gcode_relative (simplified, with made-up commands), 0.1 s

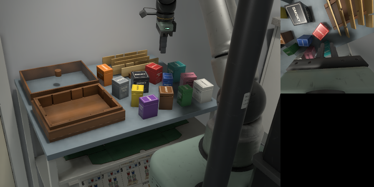R 589 -126 134, -1 0 -100, 93 -37 0, 19. Base. Camera -416 553 620, 75 -44 -50, -48 -88 4

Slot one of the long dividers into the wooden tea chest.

G91 G1 X18.2 Y13.5 Z-8.8 A-0.2 B-0.2 C3.7 S18.7
